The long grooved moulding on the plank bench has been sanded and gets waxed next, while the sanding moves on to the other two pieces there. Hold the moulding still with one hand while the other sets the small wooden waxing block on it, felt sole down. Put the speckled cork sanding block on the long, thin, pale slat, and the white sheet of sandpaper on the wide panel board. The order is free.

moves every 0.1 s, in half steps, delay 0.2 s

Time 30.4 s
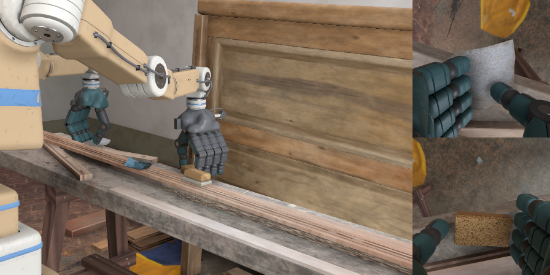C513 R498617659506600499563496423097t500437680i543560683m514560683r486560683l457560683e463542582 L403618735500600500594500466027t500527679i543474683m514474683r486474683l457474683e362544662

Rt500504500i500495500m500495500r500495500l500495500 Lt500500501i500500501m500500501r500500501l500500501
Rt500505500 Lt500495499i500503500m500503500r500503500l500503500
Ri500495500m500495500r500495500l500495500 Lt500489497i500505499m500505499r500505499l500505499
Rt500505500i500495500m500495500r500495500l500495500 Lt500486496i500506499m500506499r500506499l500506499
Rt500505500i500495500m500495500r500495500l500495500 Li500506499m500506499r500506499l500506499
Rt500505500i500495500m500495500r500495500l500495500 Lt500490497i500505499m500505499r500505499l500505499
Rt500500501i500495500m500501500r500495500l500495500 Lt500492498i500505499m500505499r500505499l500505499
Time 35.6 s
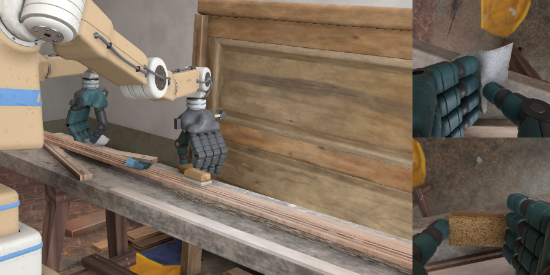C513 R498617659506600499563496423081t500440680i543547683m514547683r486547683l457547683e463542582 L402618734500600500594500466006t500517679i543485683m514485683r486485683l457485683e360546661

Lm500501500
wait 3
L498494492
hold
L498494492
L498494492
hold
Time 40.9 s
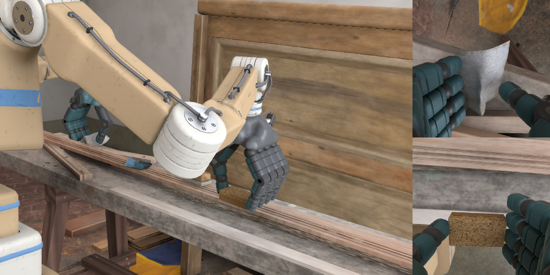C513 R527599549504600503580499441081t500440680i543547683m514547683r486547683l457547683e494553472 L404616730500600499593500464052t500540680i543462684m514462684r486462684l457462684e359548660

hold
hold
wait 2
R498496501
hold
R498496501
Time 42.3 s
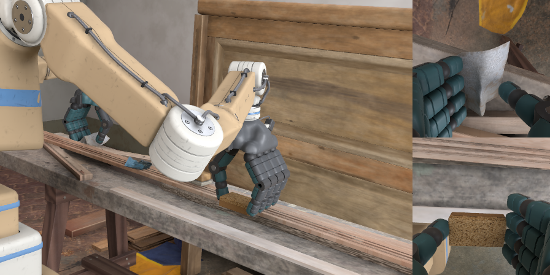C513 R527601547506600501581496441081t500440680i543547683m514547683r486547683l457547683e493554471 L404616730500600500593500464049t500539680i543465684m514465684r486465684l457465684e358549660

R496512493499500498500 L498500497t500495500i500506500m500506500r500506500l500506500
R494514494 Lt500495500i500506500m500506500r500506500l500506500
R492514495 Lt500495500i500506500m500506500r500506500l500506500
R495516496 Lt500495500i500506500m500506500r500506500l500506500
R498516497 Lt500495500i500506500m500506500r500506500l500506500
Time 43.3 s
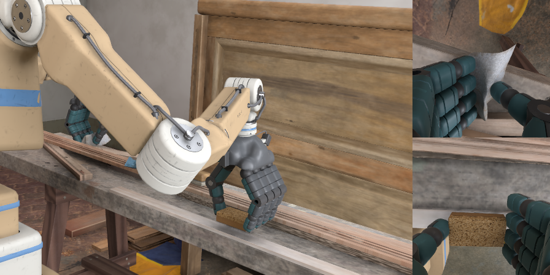C513 R526610546506600501580496441081t500440680i543547683m514547683r486547683l457547683e488560471 L403617730500600500593500464019t500527680i543482684m514482684r486482684l457482684e359549660

R497506499 Lt500495500i500506500m500506500r500506500l500506500
R497502499 Lt500495500i500506500m500506500r500506500l500506500
Lt500495500i500506500m500506500r500506500l500506500
Lt500495499i500506499m500506499r500506499l500506499
R499496498 Lt500494500
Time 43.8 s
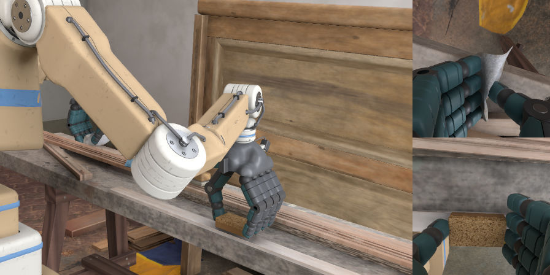C513 R525613546506600501580496441081t500440680i543547683m514547683r486547683l457547683e486562471 L403617730500600500593500464005t500521681i543491684m514491684r486491684l457491684e359549660

hold
Lt500499500i500501500m500501500r500501500l500501500
Lt500493497i500504498m500504498r500504498l500504498
R500498500 Lt500487494i500507497m500507497r500507497l500507497
R500502500 Lt500483492i500509496m500509496r500509496l500509496
R497502499500498500500
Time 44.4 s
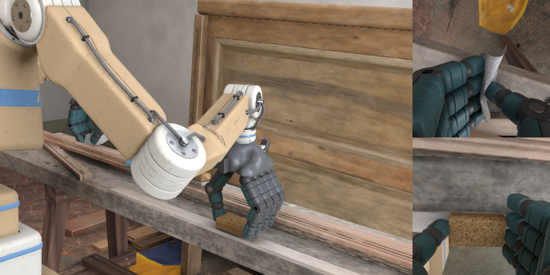C513 R526613546506600501580495441081t500440680i543547683m514547683r486547683l457547683e486562471 L403617730500600500593500464000t500517681i543495684m514495684r486495684l457495684e359549660

R497500499
R497500499
R499502498
R499502498
R497500499
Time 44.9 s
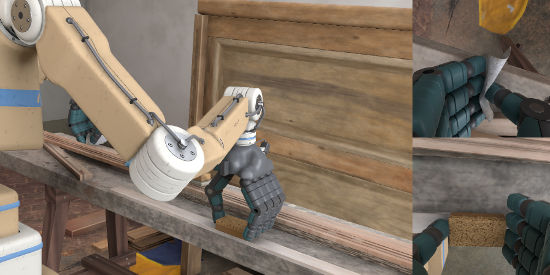C513 R526615546506600501581496442081t500440680i543547683m514547683r486547683l457547683e486563472 L403617730500600500593500464000t500517680i543496683m514496683r486496683l457496683e359549660

R497496499
hold
L498496497
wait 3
Rt500510500i500496500m500495500r500495500l500496500 L496478498
Rt500501500i500499500m500499500r500499500l500499500 L498456497
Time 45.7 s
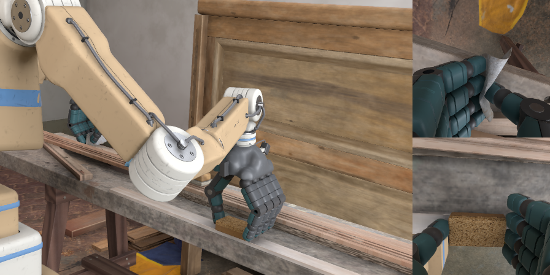C513 R526615546506600501581496442081t500440680i543547683m514547683r486547683l457547683e485563472 L403617730500600500593500464000t500517680i543496683m514496683r486496683l457496683e359549660

Rt500499500i500501500m500501500r500501500l500501500 L501434490499504498500
R499496498t500499500i500502500m500502500r500502500l500502500 L507424480499510498500
Rt500498500i500502500m500502500r500502500l500502500 L517432462500520496500
R499492498t500498500i500503500m500503500r500503500l500503500 L528448444499530494500
R497476499t500492500i500511500m500513500r500511500l500511500 L530464433503534494500
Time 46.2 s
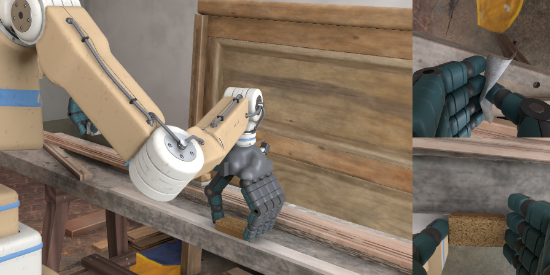C513 R526615546506600501581496442084t500438680i543548684m514548684r486548684l457548684e485563472 L404604728501600500592499461000t500516680i543496683m514496683r486496683l457496683e356549661

R499454503t500489500i500515500m500517500r500515500l500515500 L530474429507536491500
R503432510500492500500t500492500m500513500 L533482430508538490500
R506420518501484502500t500497500m500507500 L538484434509536492500
R508432530504476502500t500501500 L545490439509536492500
R512452540505468504500t500503500m500501500 L551496444508536493500
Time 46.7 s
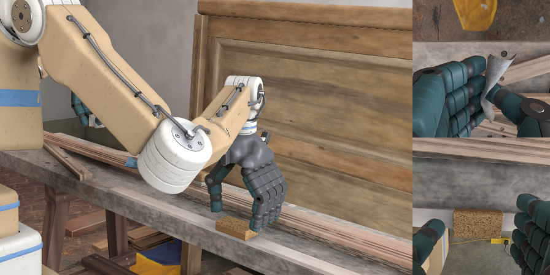C513 R526606547506600501582496443106t500430680i543562684m514562684r486562684l457562684e490558472 L413595711508600504575497434000t500516680i543496683m514496683r486496683l457496683e352560654

R511466542504464502500 L556498449509536495500
R512472544504464500500 L558498449509536495500
R511478542505464497500 L557498450507536496500
R511482542504464495500 L557498450508534498500
R512488544502464496500 L559496451506534499500
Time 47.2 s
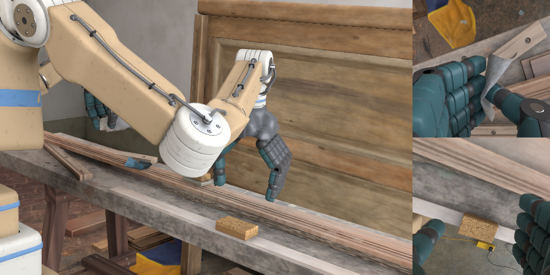C513 R529594557503600506595499470107t500432680i543564684m514564684r486564684l457564684e497554481 L427594696516598510549501413000t500516680i543496683m514496683r486496683l457497683e359568644

R512492544502466496500 L559496451504534500500
R512496544503466494500 L560496453503536501500
R512498544502464492500 L560498453504536502500
R512500544500464493500 L560496453500534504500
R510502545499466494500 L559496454497534506500
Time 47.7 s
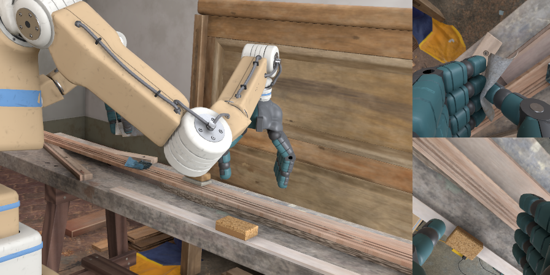C513 R534592569504599510600496504106t500432680i543564684m514564684r486564684l457564684e498559494 L444594683520598509517506402000t500516680i543497683m514496683r486496683l457497683e372570634

R510504545499466494500 L558496457497536506500
R509506546498464492500 L558496457497536506500
R509506546498464492500 L556496458495534508500
R509504546496464493500 L556498458492534510500
R509504546496466493500 L555504459489536509500
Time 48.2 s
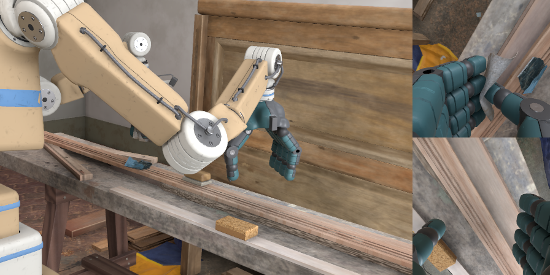C513 R537594582505599510592491537106t500432680i543564684m514564684r486564684l457564684e496562510 L461594671515599502483505401000t500516680i543497683m514496683r486496683l457497683e387564628

R509502546497466495500 L554510461491534508500
R508498542495466496500 L548516460491534505500
R508496537495468496500 L541518459489532502500
R506496529496476498500 L526516466492524498500
R502496520499484498500 L513510474495516496500
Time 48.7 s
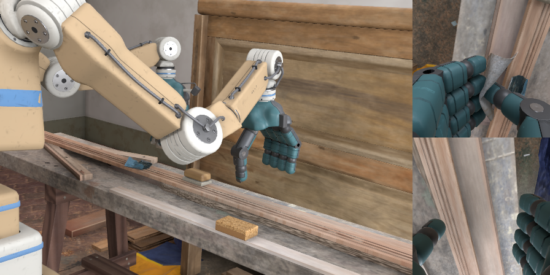C513 R541596595506599508574490566106t500432680i543564684m514564684r486564684l457564684e494562525 L476597659504599490452494412000t500516680i543497683m514496683r486496683l457497683e401550627

R499494510 L503504485
L499498494
L496496498
hold
Rt500503500i500498500m500498500r500498500l500498500 L495498499
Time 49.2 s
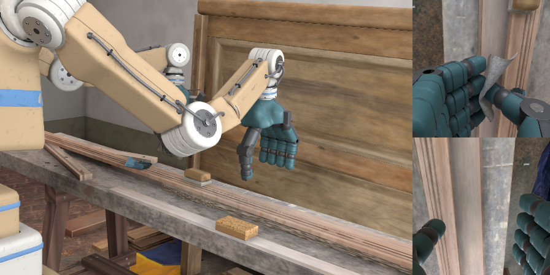C513 R542596600506600507565490576106t500432680i543564684m514564684r486564684l457564684e494561531 L481600653503599486441490420000t500516680i543496683m514496683r486496683l457497683e404546626

Rt500509500i500492500m500492500r500492500l500492500 L498510504
Rt500512500i500488500m500488500r500488500l500488500 L501522509
Rt500512500i500488500m500488500r500488500l500488500 L500532507
Rt500512500i500488500m500488500r500488500l500488500 L499534503
Rt500512500i500488500m500488500r500488500l500488500 L497532499
Rt500512500i500488500m500488500r500488500l500488500 L495524499
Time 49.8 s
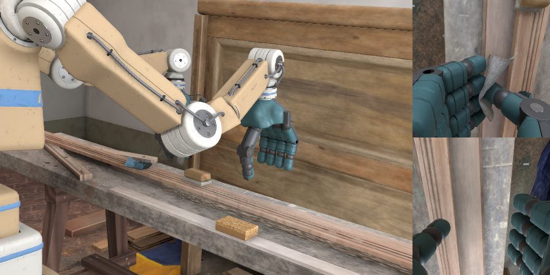C513 R542596600506600508565490575087t500441680i543554684m514554684r486554684l457554684e494561531 L482606655503599485441490420000t500516680i543496683m514496683r486496683l457497683e405544626

Rt500512500i500489500m500489500r500489500l500489500 L494512497
Rt500511500i500495500m500495500r500495500l500495500
Rt500505500i500496500m500496500r500496500l500496500
Rt500505500
Rt500504499i500497499m500497499r500497499l500497499 Li500507497m500507497r500507497l500507497
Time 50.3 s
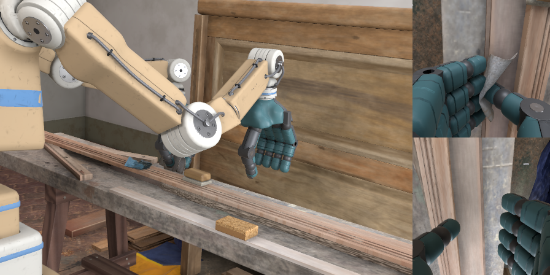C513 R542596600506600508565490575057t500456680i543539684m514539684r486539684l457539684e494561531 L482612655503599485441490420000t500516680i543496683m514496683r486496683l457497683e405544626

Rt500502500 Lt500493496i500498499m500498499r500498499l500498499
Ri500499500m500499500r500499500l500499500 Lt500509500i500488500m500485501r500482501l500488500
Rt500501500 Lt500518501i500471501m500478501r500474501l500471501
Ri500501500m500501500r500501500l500501500 Lt500524501i500475500m500472500r500477500l500475500
Lt500518501i500482500m500481500l500482500
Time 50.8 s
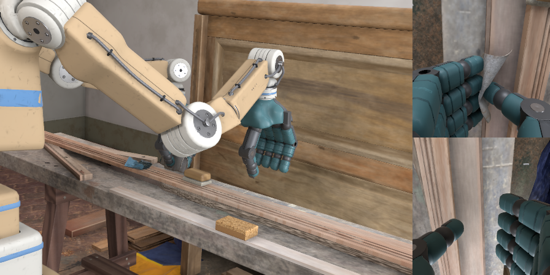C513 R542596600506600508565490575050t500460680i543536683m514536683r486536683l457536683e494561531 L482612655504599485441490420003t500518679i543489683m514489683r486489683l457489683e405544626

Lt500510500i500491499r500491499l500491499
hold
Lt500502500i500498500r500498500l500498500
hold
hold
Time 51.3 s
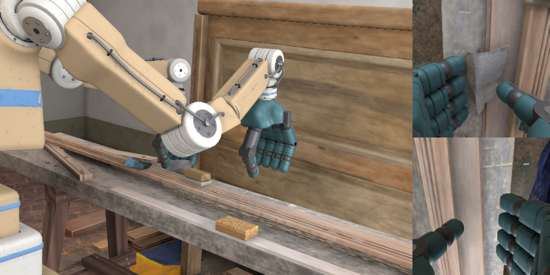C513 R542596600506600508565490575051t500460680i543536683m514536683r486536683l457536683e494561531 L482612655504599485441490420045t500537680i543466683m514466683r486466683l457466683e405544626

hold
hold
hold
hold
hold
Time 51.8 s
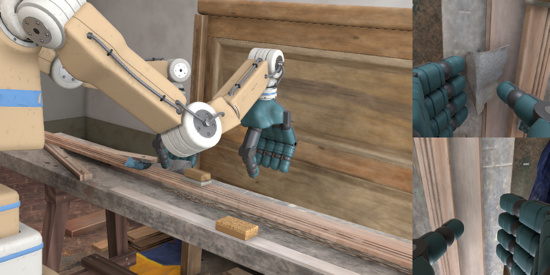C513 R542596600506600508565490575051t500460680i543537683m514537683r486537683l457537683e494561531 L482612655504599485441490420045t500537680i543466683m514466683r486466683l457466683e405544626

hold
L494494497
L494492497
L495478499
L495460499
